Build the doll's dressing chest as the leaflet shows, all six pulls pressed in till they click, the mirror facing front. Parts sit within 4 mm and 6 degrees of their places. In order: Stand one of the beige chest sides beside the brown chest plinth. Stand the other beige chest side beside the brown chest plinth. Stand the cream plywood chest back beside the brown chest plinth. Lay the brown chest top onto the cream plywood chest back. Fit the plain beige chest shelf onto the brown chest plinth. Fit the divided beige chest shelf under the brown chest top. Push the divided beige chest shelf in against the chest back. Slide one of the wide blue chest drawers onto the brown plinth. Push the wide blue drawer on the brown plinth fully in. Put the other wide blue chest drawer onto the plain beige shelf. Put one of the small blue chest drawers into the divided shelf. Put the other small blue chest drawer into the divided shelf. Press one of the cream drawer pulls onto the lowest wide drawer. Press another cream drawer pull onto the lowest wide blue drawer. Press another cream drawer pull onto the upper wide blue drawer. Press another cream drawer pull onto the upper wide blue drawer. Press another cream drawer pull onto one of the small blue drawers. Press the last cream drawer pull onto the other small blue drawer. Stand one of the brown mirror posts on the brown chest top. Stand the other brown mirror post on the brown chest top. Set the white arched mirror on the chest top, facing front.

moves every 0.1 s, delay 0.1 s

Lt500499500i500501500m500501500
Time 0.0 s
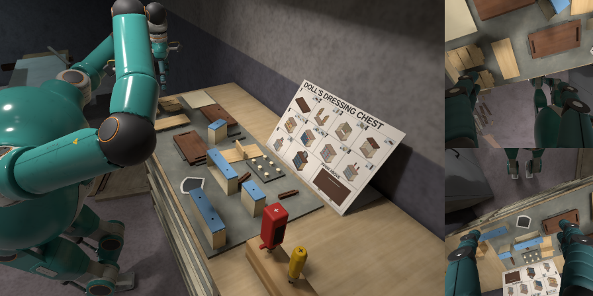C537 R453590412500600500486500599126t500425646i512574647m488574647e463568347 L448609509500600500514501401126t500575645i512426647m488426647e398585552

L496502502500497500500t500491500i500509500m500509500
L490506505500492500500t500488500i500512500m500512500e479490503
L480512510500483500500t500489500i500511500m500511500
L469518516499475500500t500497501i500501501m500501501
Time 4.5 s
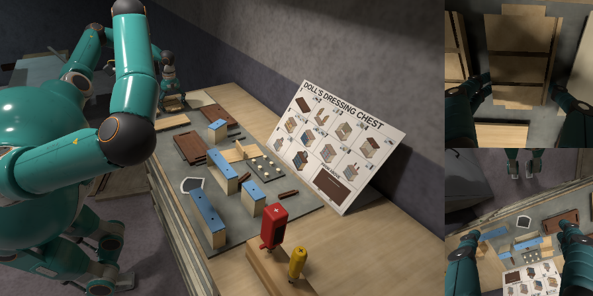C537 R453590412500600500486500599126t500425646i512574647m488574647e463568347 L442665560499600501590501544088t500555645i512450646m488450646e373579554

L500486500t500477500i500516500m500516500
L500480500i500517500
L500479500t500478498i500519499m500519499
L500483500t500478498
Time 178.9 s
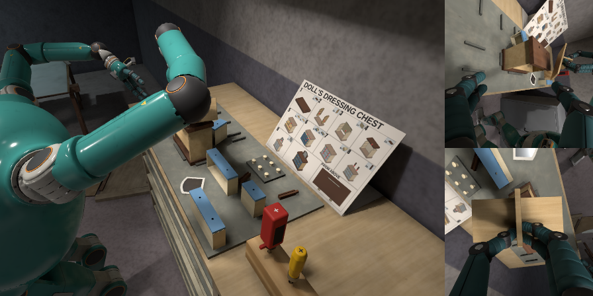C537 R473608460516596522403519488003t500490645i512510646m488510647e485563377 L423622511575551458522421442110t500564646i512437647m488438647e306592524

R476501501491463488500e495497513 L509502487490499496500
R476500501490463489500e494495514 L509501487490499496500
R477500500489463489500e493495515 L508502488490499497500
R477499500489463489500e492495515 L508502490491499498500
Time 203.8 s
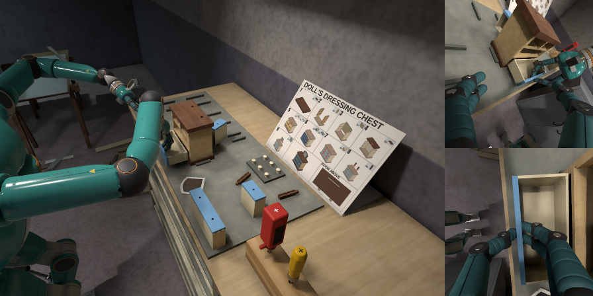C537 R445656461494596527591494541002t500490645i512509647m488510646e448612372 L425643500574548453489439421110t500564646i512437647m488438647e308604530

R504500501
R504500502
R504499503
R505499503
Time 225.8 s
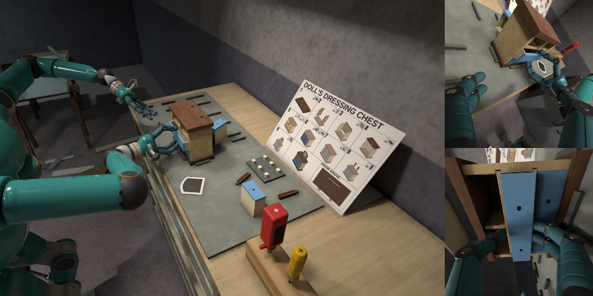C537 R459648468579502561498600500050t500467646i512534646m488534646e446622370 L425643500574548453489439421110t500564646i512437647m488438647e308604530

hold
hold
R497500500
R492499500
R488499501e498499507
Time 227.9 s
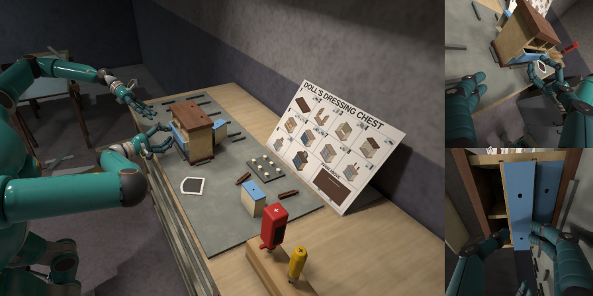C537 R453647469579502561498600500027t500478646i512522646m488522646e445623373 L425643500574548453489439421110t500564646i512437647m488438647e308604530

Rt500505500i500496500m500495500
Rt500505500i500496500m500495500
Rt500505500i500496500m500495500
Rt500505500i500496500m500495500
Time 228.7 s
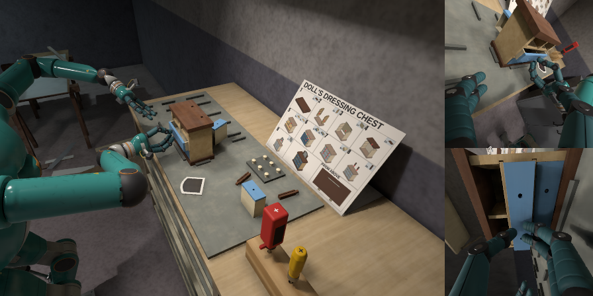C537 R453647469579502561498600500006t500489646i512513646m488511647e445622373 L425643500574547453489439421110t500564646i512437647m488438647e308604530

Rt500503499i500499500
Rt500506498i500497499m500496499
Rt500499500i500498500m500499500
Rt500498500
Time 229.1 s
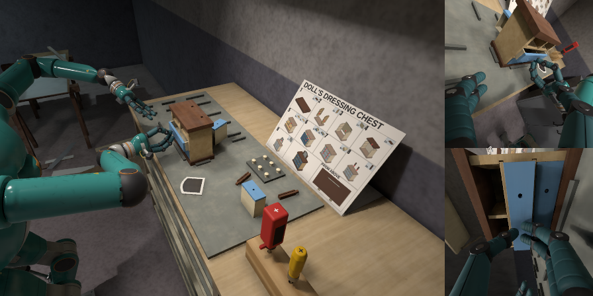C537 R453647469579502561498600500000t500492644i512510646m488508646e445622373 L425643500574547453489439421110t500564646i512437647m488438647e308604530

Rt500497501m500502501
hold
Rm500501500
hold
R501500501
R503500502
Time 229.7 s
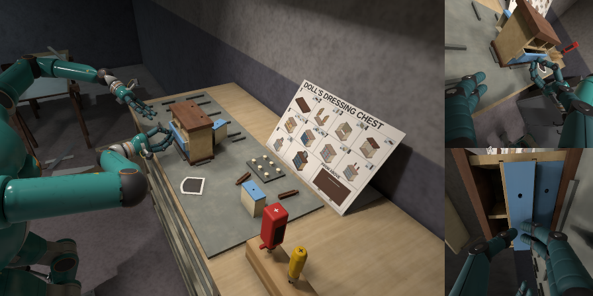C537 R453647469579502561498600500003t500489645i512510646m488509646e445622373 L425643500574548453489439421110t500564646i512437647m488438647e308604530

R504500502
R505500502
R505500502
R505500502
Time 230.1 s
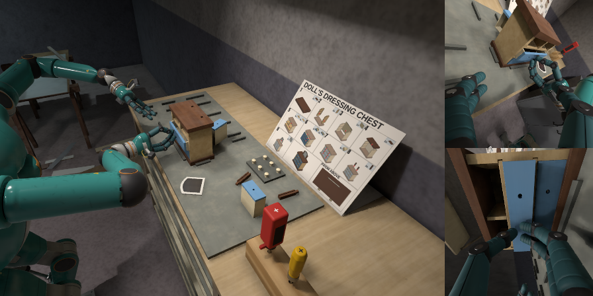C537 R455647470579502561498600500003t500489645i512509646m488509646e445622373 L425643500574548453489439421110t500564646i512437647m488438647e308604530

R505500503
R505500503
R505500503
R505500502
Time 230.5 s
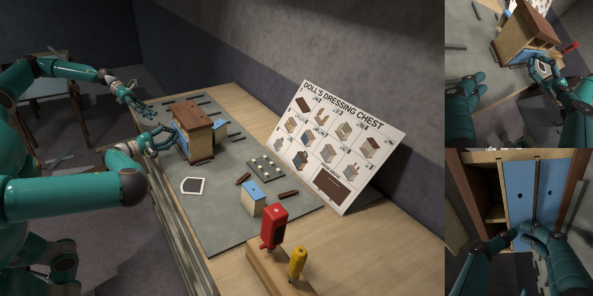C537 R457647471579502561498600500003t500489645i512509646m488509646e445622373 L425643500574548453489439421110t500564646i512437647m488438647e308604530

R504500502
hold
hold
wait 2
R499500499
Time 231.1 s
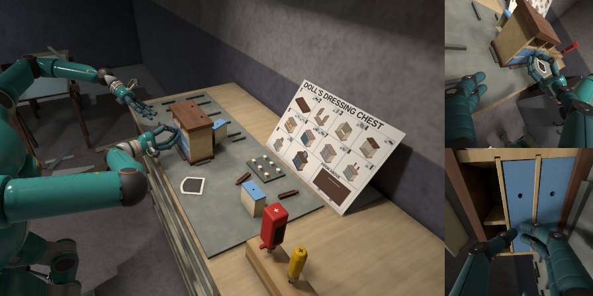C537 R458647471579502561497600500003t500489645i512509646m488509646e445622373 L425643500574548453489439421110t500564646i512437647m488438647e308604530

R493499496
R487496492501500501500
R484490484503501506500
R487482476505501511500
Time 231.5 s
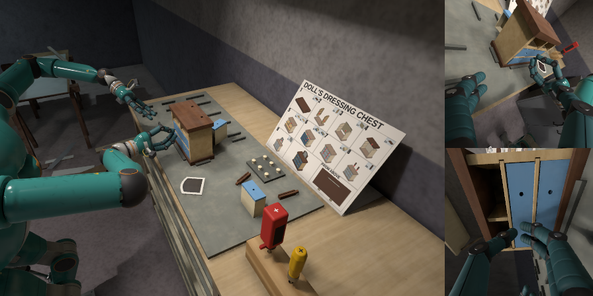C537 R454645468579504561494600502003t500489645i512509646m488509646e446622371 L425643500574547453489439421110t500564646i512437647m488438647e308604530

R498471467508502519500e513485469
R509462460512504527500e515480457
R516457454515505533500e514478444
R518458449515505535500
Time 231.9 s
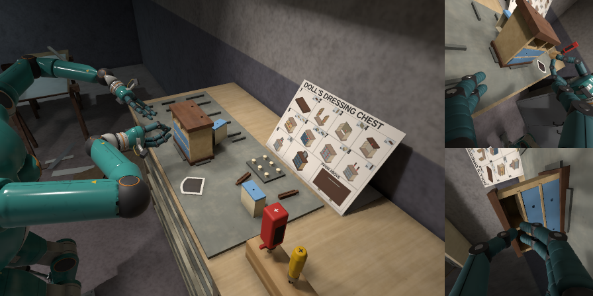C537 R455631451577523560459589519003t500489645i512509646m488509646e452615354 L425643500574547453489439421110t500564646i512437647m488438647e308604530

R518462444515507535500
R519468441514510535500
R520476439513513535500
R521480437512515535500
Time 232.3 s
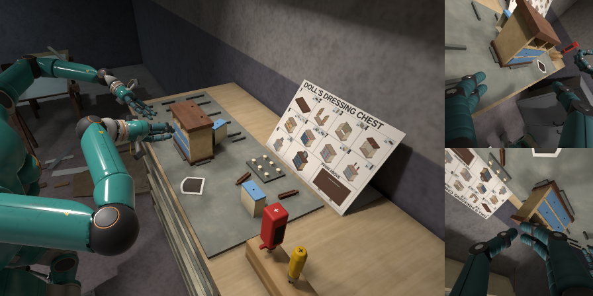C537 R463617426566548558426552543003t500489645i512509646m488509646e450605324 L425643500574547453489439421110t500564646i512437647m488438647e308604530

R521482436510517534500
R521483436509519534500
R521487437508520533500e467472449 Le500501500
R521492437506522532500e467474458
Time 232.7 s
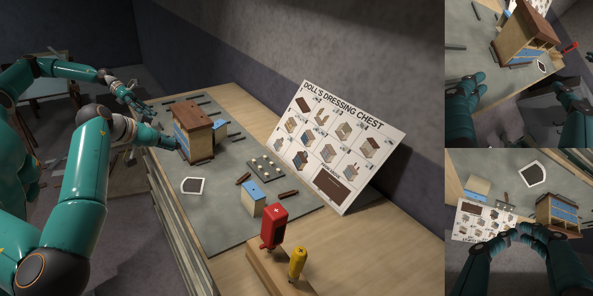C537 R471611398551569550426506567003t500489645i512509646m488509646e438594298 L425643500574547453489439421110t500564646i512437647m488438647e308604530

R521501438504523531500e469479466
R519511441503524530500
R517515447502523526500
R515517454501520522500
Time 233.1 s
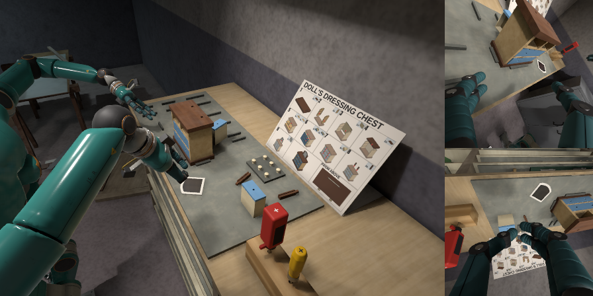C537 R479614373533585540458475587003t500489645i512509646m488509646e426586286 L425642500574547453489439421110t500564646i512437647m488438647e308604530

R511514466500515516500
R507509478499510511500
R504505490
hold
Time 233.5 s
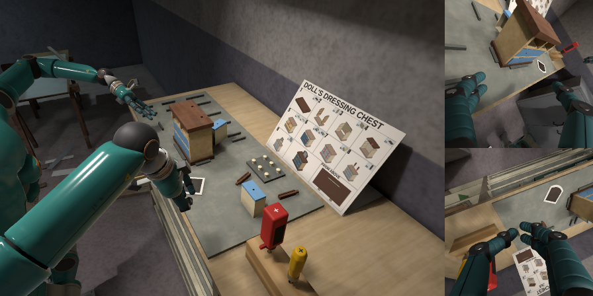C537 R482618363523590536477469592003t500489645i512509646m488509646e424585285 L425643500574548453489439421110t500564646i512437647m488438647e308604530

R500500500
R500500500500500500500
R500500500
B501500500
B508501500
B521503501
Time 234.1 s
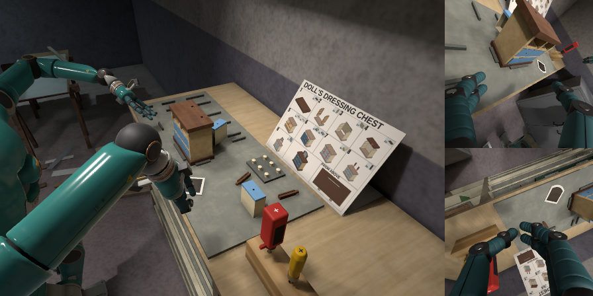C537 R482618363523590536477469592003t500489645i512509646m488509646e425585285 L425642500574547453489439421110t500564646i512437647m488438647e309604530

B535506501
B548508501
B556509501
B559509501
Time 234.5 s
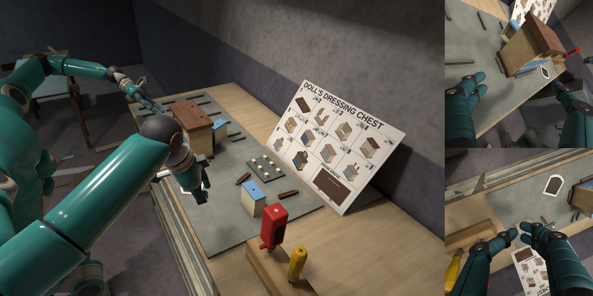C537 R496618373524590536477469592003t500489645i512509646m488509646e441585296 L438642510574547453489439421110t500564646i512437647m488438647e324604541

B557509501
B552508501
B544507501
B532505501
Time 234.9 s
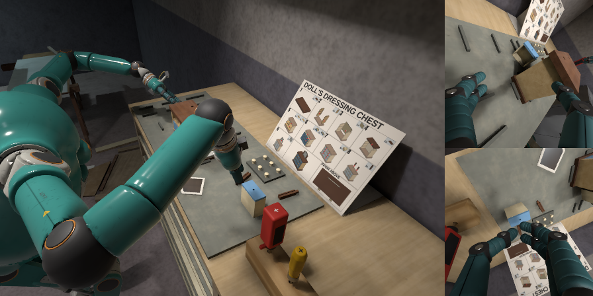C537 R516619387523590536476470592003t500489645i512509646m488509646e460586310 L458643524574548453489439421110t500564646i512437647m488438647e342604554

B517503500
hold
hold
hold
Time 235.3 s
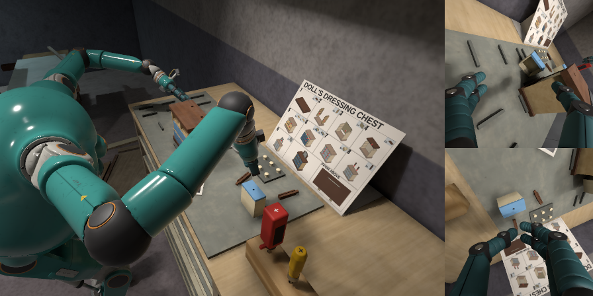C537 R521619391523590536476469592003t500489645i512509646m488509646e464586313 L463643528574548453489439421110t500564646i512437647m488438647e346604557

hold
hold
hold
hold
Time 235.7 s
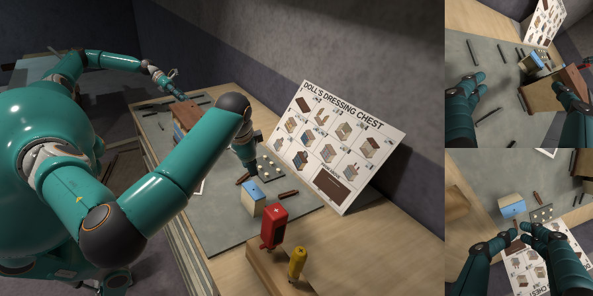C537 R521619391523590536476469592003t500489645i512509646m488509646e464585312 L463643528574548453489439421110t500564646i512437647m488438647e346604557

L504495495501498504500t500494500i500503500m500503500
L510489490501497509500t500487500i500511500m500511500
L515483484501495514500e526493502
L518480481502494518500t500492500i500511500m500511500e536499502
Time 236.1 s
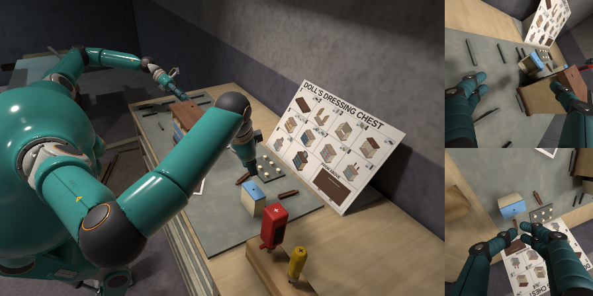C537 R521618391523590536476470592003t500489645i512509646m488509646e464586313 L466640525571554456497439420095t500556646i512443647m488444647e352601557

L521478480503492520500t500496500i500511500m500511500e546505501
L525477477504489523500t500497500i500511500m500511500e564504496
L529478473504488526500t500495500i500511500m500511500
L534482468506486528500t500493500i500509500m500504500
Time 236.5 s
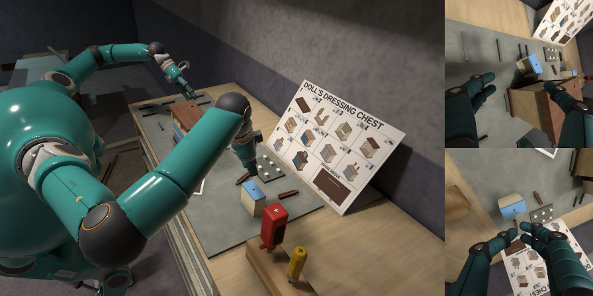C537 R521619391523590536476470592003t500489645i512509646m488509646e464585313 L475631516556576467525446419077t500550646i512456647m488456647e378602555

L538495462509483532500t500491500i500505500m500505500
L539507461511482531500t500491500i500504500m500504500
L537517462511482528500t500502500i500501500m500501500
L531524468510484523500t500497499i500506499m500506499
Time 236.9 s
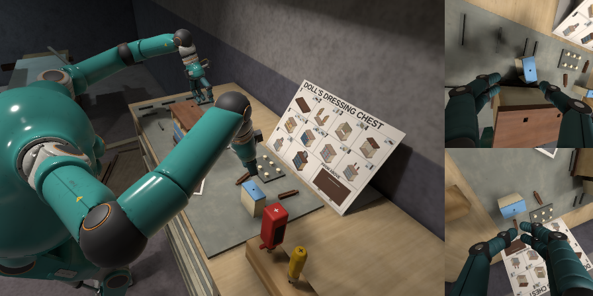C537 R521619391523590536476470592003t500489645i512509646m488509646e464585313 L491631501523597488563476426061t500541646i512463647m488462647e416594533

L524525475508488518500t500499500i500501500m500501500
L515524484506492512500t500492499i500504499m500505499
L507522492t500498500i500498500m500499500
L502516498501499501500t500498500
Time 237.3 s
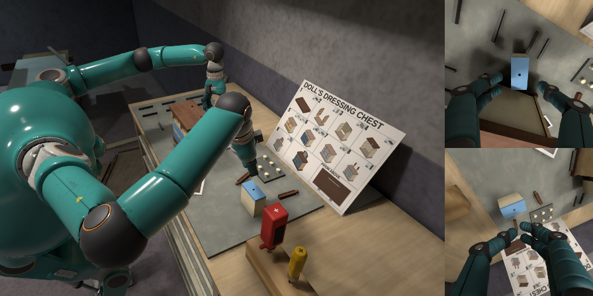C537 R521619391523590536476470592003t500489645i512509646m488509646e464585313 L499641492500600500577501436055t500538645i512466646m488466646e430595515

L500509501
hold
hold
hold
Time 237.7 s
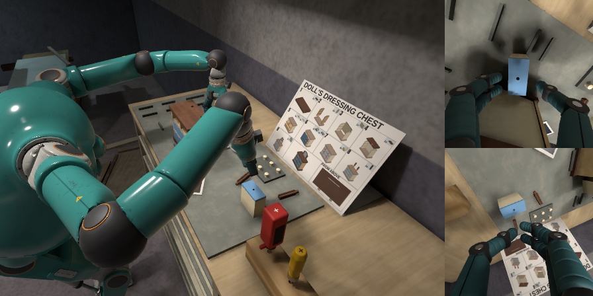C537 R521618391523590536476469592003t500489645i512509646m488509646e464585312 L499644492499600501577501436056t500537645i512464646m488464647e430596515

hold
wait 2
L499507500
L499513500
L499516500
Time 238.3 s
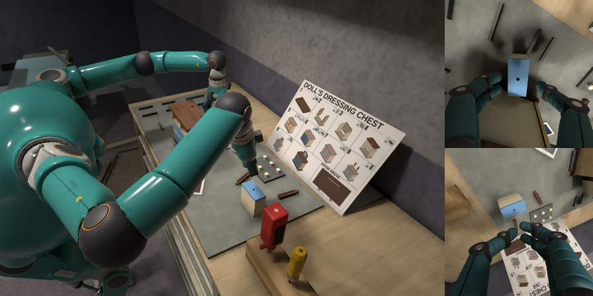C537 R521618391523590536476469592003t500489645i512509646m488509646e464585312 L499647492499600501577501436056t500537645i512464646m488464647e430597516

L500514500
L500508500
hold
hold
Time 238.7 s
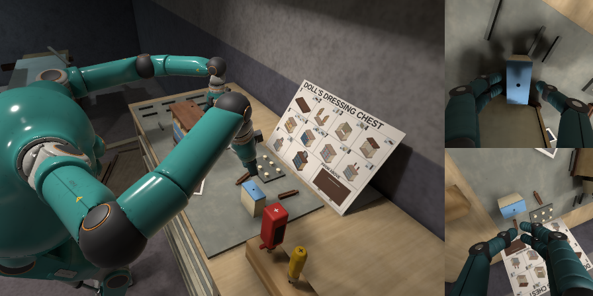C537 R521618391523590536476469592003t500489645i512509646m488509646e464585312 L499650492500600501577501436056t500537645i512464646m488464647e429599517

Lt500495500i500505500m500505500
hold
Lt500495500i500505500m500505500
Lt500495500i500505500m500505500
Lt500495500i500505500m500505500
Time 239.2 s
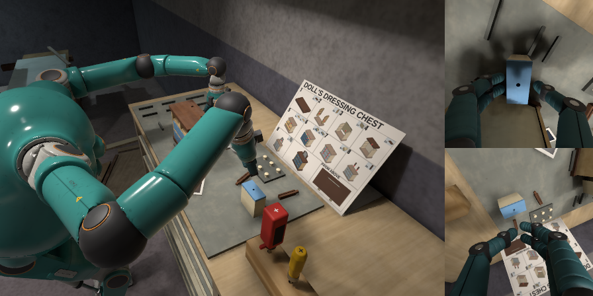C537 R521618391523590536476469592003t500489645i512509646m488509646e464585312 L499650492500600501577501436045t500532645i512469647m488469647e429599517

Lt500495500i500505500m500505500
Lt500495500i500505500m500505500
Lt500495500i500505500m500505500
Lt500498500i500505500m500505500
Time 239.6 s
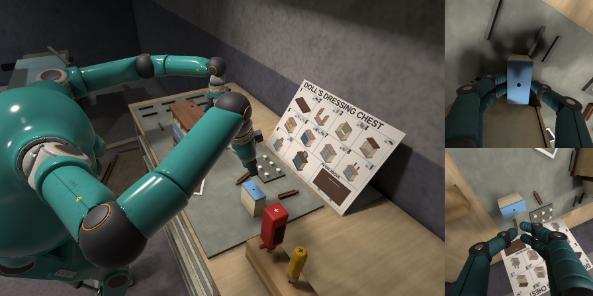C537 R521618391523590536476469592003t500489645i512509646m488509646e464585312 L499650492500600501577501436035t500527646i512475647m488474647e429599517

L500501500t500496499i500503499m500503499
Lt500488496i500508497m500508497
Lt500481493i500513496m500513496
Lt500480493i500514496m500514496
Li500515496m500515496
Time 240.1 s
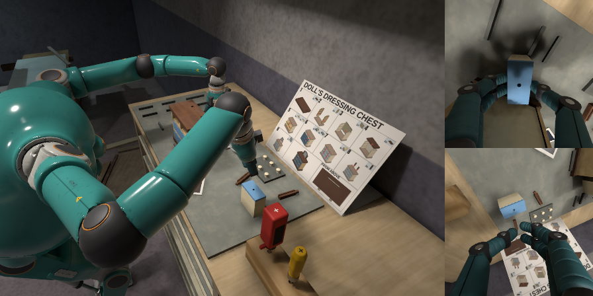C537 R521618391523590536476469592003t500489645i512509646m488509646e464585312 L499651492499600501577501436032t500525645i512476646m488476646e429599517

hold
hold
L500497500
L500493500
L500486500
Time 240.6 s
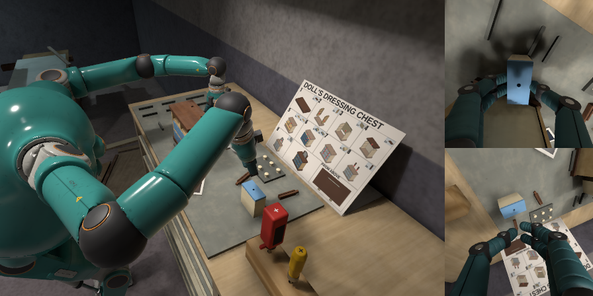C537 R521618391523590536476469592003t500489645i512509646m488509646e464585312 L499649492500600501577501436032t500525645i512476646m488476646e429599517

L500478500
L500467500
L500458500
L501452499
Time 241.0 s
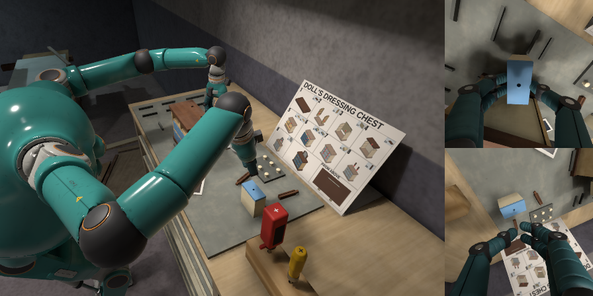C537 R521618391523590536476469592003t500489645i512509646m488509646e464585312 L499636492500600501577501436032t500525645i512476646m488476646e430592515

L501450499
L500449500
L500449500e498465480
L500454500
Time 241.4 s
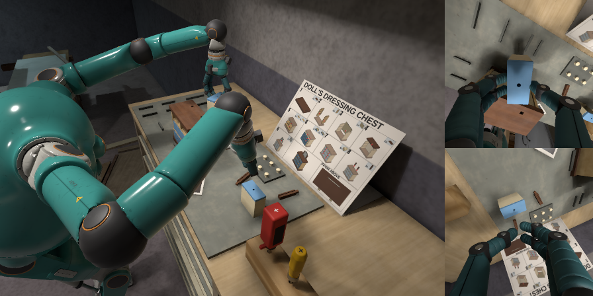C537 R521618391523590536476469592003t500489645i512509646m488509646e464585312 L499615492499600500577501436032t500525645i512476646m488476646e430578507

L500459500
L500471500
L500481500
L500491500
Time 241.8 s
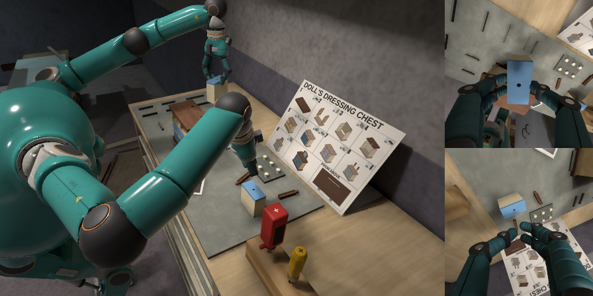C537 R521618391523590536476469592003t500489645i512509646m488509646e464585312 L499601492499600500577501436032t500525645i512476646m488476646e430570499

hold
hold
hold
B497502500
B491506500
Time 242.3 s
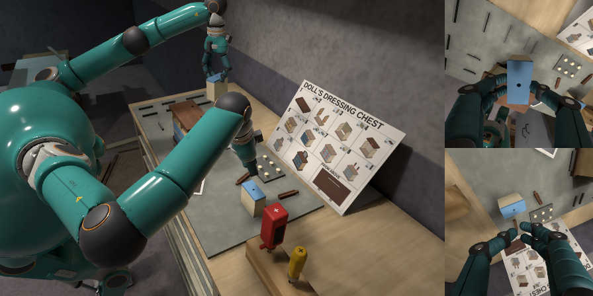C537 R521619391523590536476469592003t500489645i512509646m488509646e463585313 L499601492499600501577501436032t500525645i512476646m488476646e430570498

B482513500
B473520499
L497498501500500499500 B465526499
B460530499
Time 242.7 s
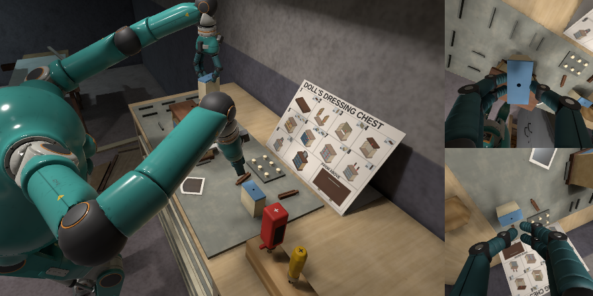C537 R508619393523590536477469592003t500489645i512509646m488509646e450585315 L486601494499600501577501436032t500525645i512476646m488476646e417570500

B456533500
B454534500
L499500500 B454534499
B456533499
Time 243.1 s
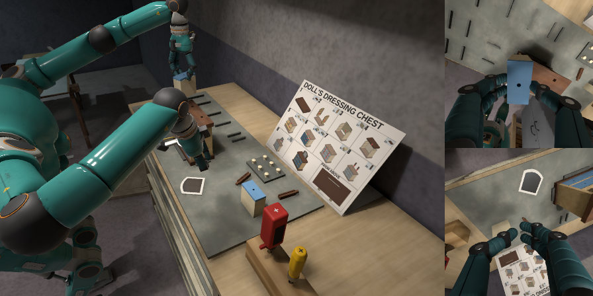C537 R484618397523590536477469592003t500489645i512509646m488509646e426585319 L462600498500600501577501436032t500525645i512476646m488476646e394570505

B460530499
B467525500
B475519500
B483512500
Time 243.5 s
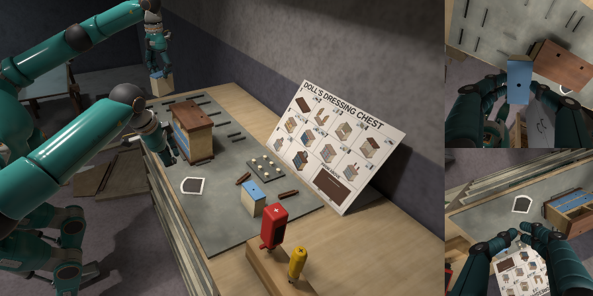C537 R465618401524590536477470592003t500489645i512509646m488509646e408585322 L444600501500600501577500436032t500525645i512476646m488476646e375570508

B492506499
hold
hold
hold
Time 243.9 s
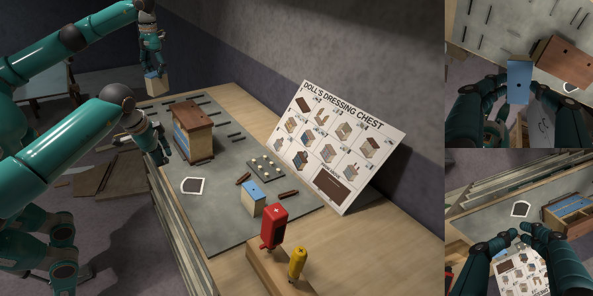C537 R463619401523590536477469592003t500489645i512509646m488509646e405585323 L442601502500600501576501435032t500525645i512476646m488476646e373570509

hold
hold
hold
hold
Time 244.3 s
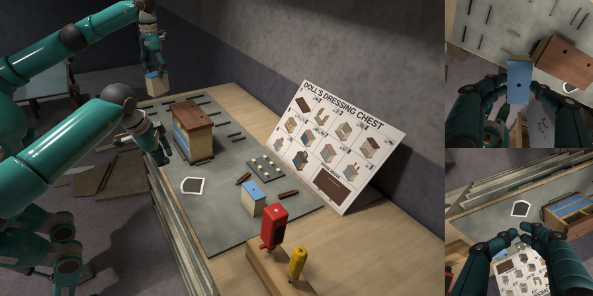C537 R463618401523590536477469592003t500489645i512509646m488509646e405585323 L442600502500600501576501435032t500525645i512476646m488476646e373570509

L498503493502504497500
L494507486505509494500e491499527
L490512480507513492500e486498531
L488516474508516491500
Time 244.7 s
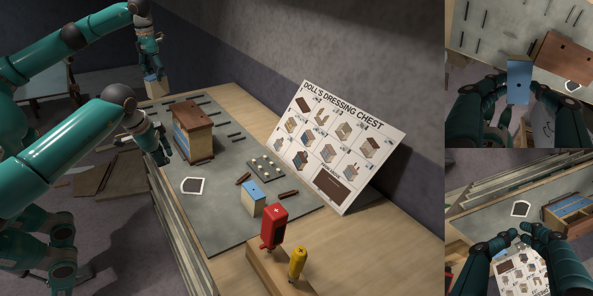C537 R463618401523590536477469592003t500489645i512509646m488509646e405585323 L440603496508599507568500427032t500525645i512476646m488476646e370569517

L487518470510519490500
L485521463513522487500
L483524458515526485500
L481527453519528486500
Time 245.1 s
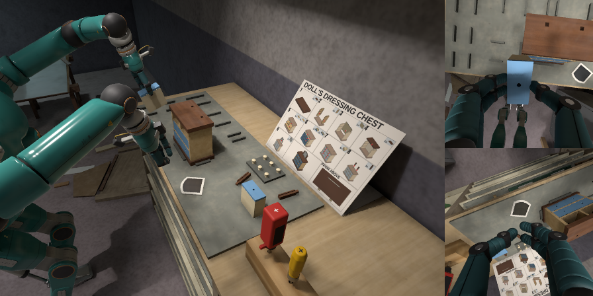C537 R463618401523590536477469592003t500489645i512509646m488509646e405585323 L435612481531593519542505409032t500525645i512476646m488476646e367570524

L480529452522527486500
L480530451524526487500
L480529452526525488500
L480530451529524489500
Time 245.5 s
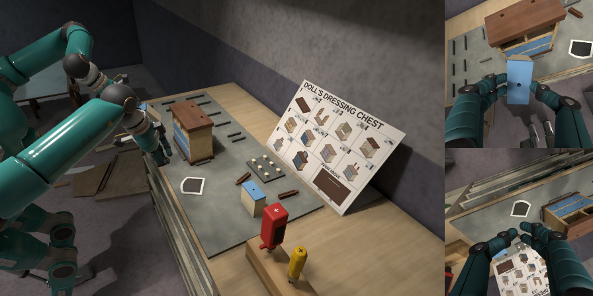C537 R463618401523590536477469592003t500489645i512509646m488509646e405585323 L427624461558575532508534406032t500525645i512476646m488476646e372570513

L482529452531521489500
L487528458532519490500
L493525466533516491500
L507520480535514492500
